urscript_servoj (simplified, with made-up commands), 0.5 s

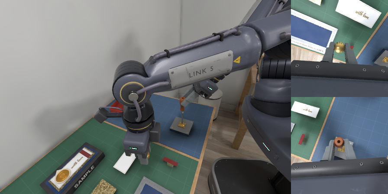R joints -54 29 -18 109 -55 36 78, 481 -3 145, 61 0 -79, -2 -100 -1, 23. L joints -29 57 -57 56 25 80 160, 610 207 118, 0 0 -100, -11 -99 0, 24. Torso joints 445. Base. Camera 549 423 456, 15 -82 -55, -99 -11 -11
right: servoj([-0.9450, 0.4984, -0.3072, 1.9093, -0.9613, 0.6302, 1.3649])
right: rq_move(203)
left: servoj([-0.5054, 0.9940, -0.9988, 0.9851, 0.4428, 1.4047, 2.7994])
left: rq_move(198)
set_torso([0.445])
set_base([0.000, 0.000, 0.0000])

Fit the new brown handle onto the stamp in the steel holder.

right: servoj([-0.9612, 0.5124, -0.3372, 1.9491, -1.0131, 0.5757, 1.4374])
right: rq_move(225)
left: rq_move(226)
set_base([0.000, 0.000, -0.0001])
